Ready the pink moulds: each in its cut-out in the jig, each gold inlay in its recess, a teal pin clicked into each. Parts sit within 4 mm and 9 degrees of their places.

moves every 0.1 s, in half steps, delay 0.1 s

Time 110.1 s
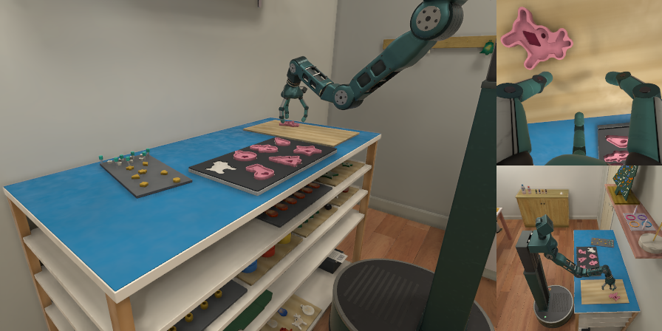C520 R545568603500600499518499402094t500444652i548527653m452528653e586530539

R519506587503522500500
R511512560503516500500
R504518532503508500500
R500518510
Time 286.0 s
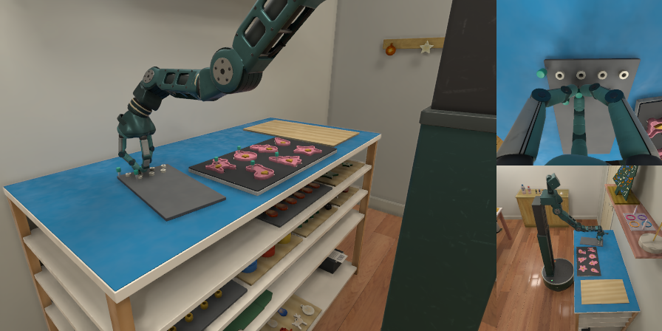C520 R419574453500600500598500518007t500488651i509505652m489506651e490508419

Rt500507497
hold
hold
R498490501
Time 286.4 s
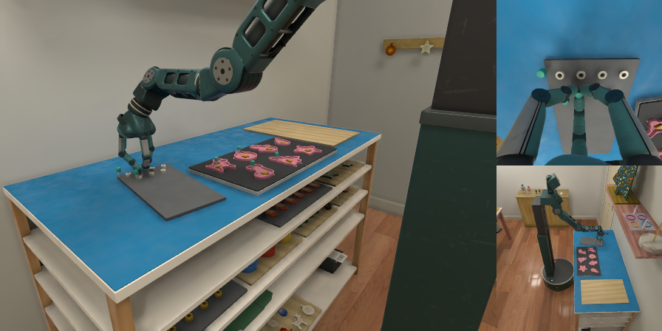C520 R419574453500600500598500518007t500488652i509505652m489506651e490508419

R498478501
R500462500
R503450500
R515452506
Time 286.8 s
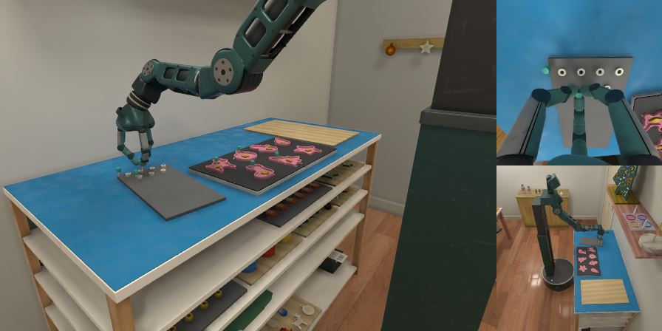C520 R419567453500600500598500518007t500488652i509505652m489506651e491508418

R532464516499504498500
R558482526499506498500
R581492539500508500500
R601500549500508500500
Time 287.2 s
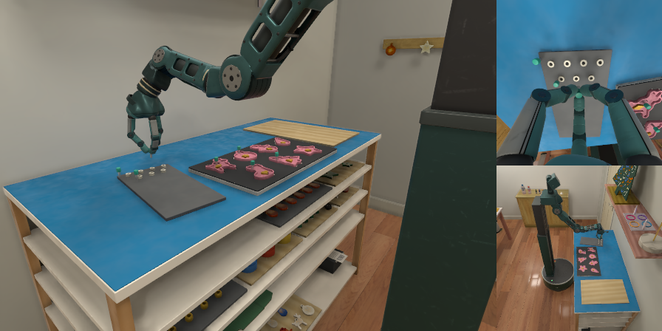C520 R431562459500600500599500514007t500488652i509505652m489506651e499513419

R612500553500510500500
R614500553499510498500
R616500555499510498500
R614502556500510497500
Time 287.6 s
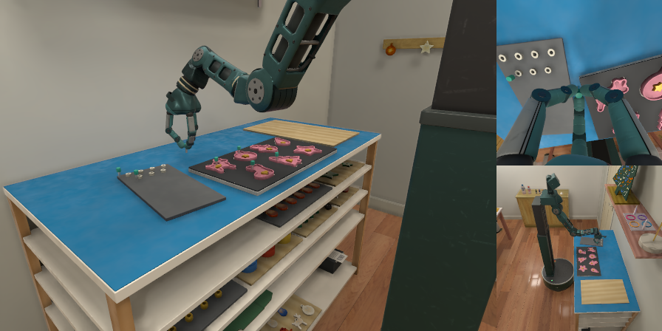C520 R456562470499600500600501506007t500488652i509505652m489506651e512519420

R614502556500510497500
R614500556500510500500
R616500555500512500500
R616500555500512497500
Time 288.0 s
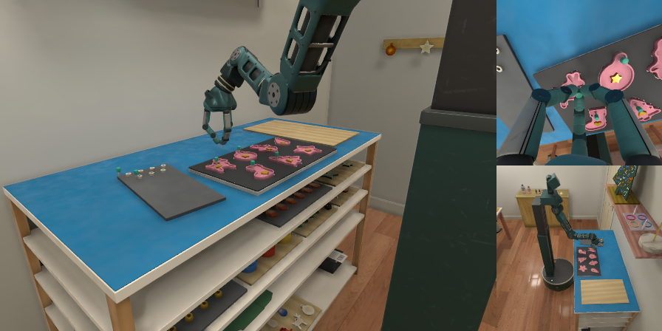C520 R481562482499600500600501498007t500488652i509505652m489506651e523520423

R616500555500510497500
R614500556500510500500
R614500556500510500500
R616500555500510497500i491494495m509494495
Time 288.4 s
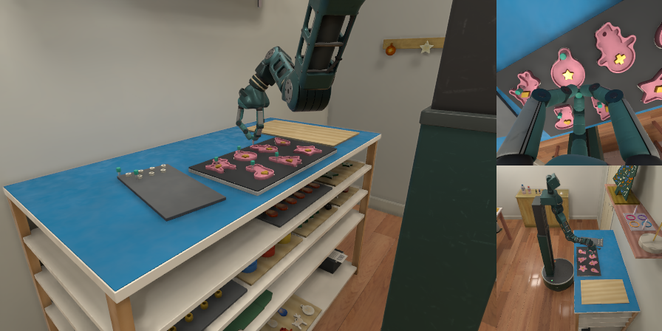C520 R506562494499600500600501490007t500488652i509505652m489506651e532518429

R613500554500510497500
R613500554500510500500
R612500553500510500500
R598500545500510497500
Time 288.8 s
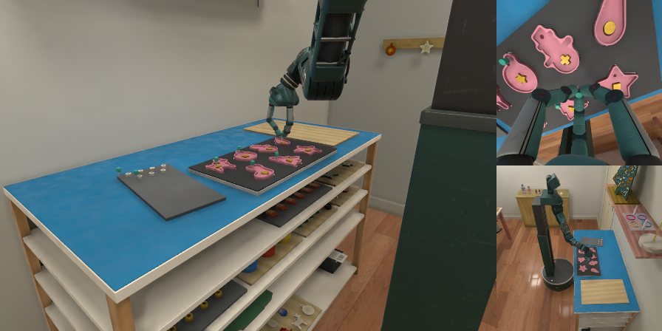C520 R531562506499600499599501483007t500488652i509505652m489506651e543512438

R578504538500508497500
R550516525502504499500m509493495
R527526512502502499500m509493495
R511528504m509493495
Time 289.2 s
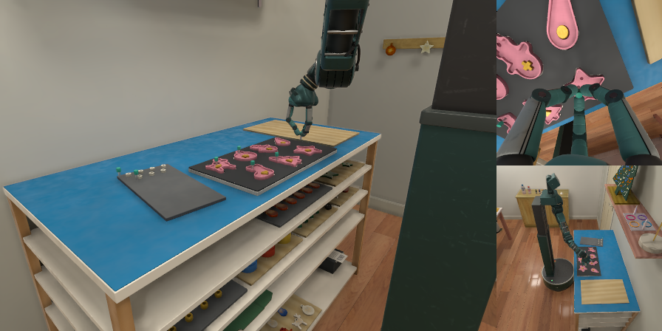C520 R543565512500600500598500479007t500488652i509505652m489506652e549507443

R501520502m509493495
R498512501m509493494
R499504498m509493494
Rm509493494
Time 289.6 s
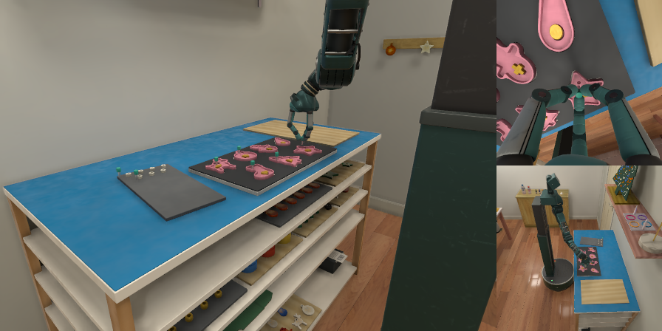C520 R544568512500600500598500479007t500488652i509505652m489506651e549507443

Rm508493495
Rm508493495
Rm508493495
Rt500508496m508493495
Rm508493495
Rm508493495
Rm508493495
R500500500t500509495i489493493m511492493
R500506500t500513493i484490489m516489490
R501514502t500514493i483489489m516489489
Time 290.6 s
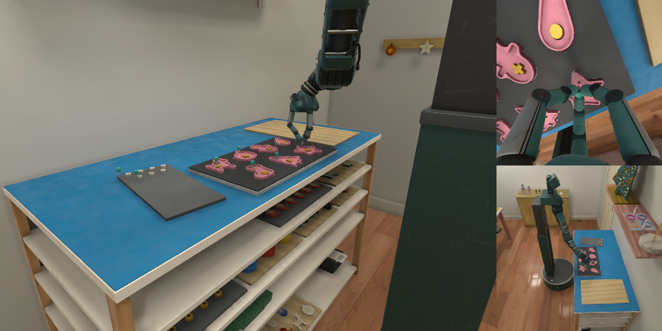C520 R543568512500600500598500479007t500488651i509505652m489506651e549507443

R501518502m516489489
R500516500m516489489
R500512500m517489489
R500508500m517489489
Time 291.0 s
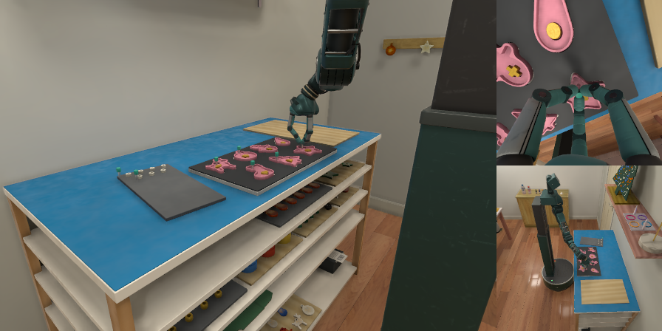C520 R544572512500600500598500479006t500489652i509505652m490506651e549507444

R500504500m517489489
R500504500m516489489
R500506500m516489489
R500510500m516489489
